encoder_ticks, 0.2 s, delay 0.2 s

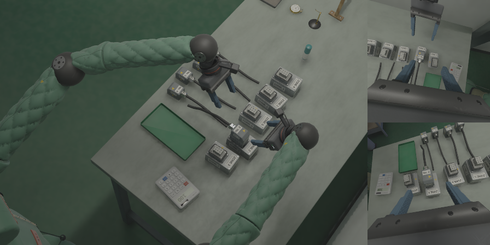R joints -60 145 58 54 -22 89 -84, 964 -311 202, -10 64 -76, 99 15 0, 84. L joints 112 7 -78 55 114 -87 -26, 900 -170 343, 8 -49 -87, -99 -15 0, 66. Torso joints 357. Camera 209 -704 1862, 31 33 -89, 75 -66 2
1370,3702,2703,2666,1792,3063,1087,84,3326,2130,1165,2677,3346,1054,1755,66,357

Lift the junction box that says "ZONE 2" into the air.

1372,3704,2704,2661,1793,3068,1088,84,3329,2126,1167,2667,3346,1048,1751,66,314
